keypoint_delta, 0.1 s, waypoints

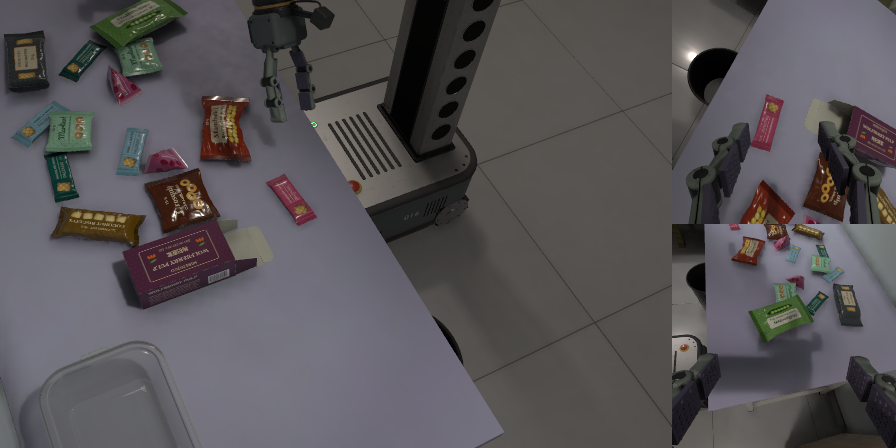R -308 780 1377, 10 61 -78, -96 -13 -23, 106. L 19 866 798, 23 78 -58, -60 -35 -72, 62. Camera 1049, 8 83 56, 99 -10 0

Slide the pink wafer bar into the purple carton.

R500500499501499501501499500 L481513502512496497532476487
